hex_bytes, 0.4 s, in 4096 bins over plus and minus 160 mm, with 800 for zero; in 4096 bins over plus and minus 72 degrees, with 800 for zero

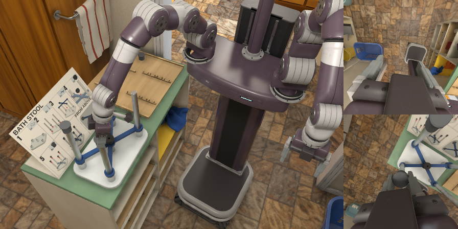R -251 927 630, -23 97 -8, -28 1 96, 40. L 404 830 477, 2 100 -6, -85 5 52, 94. Base. Camera 2051, 1 78 63, 100 -1 0

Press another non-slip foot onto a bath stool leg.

82B7FB7B7800800800ACD80B809801800800800000800800800
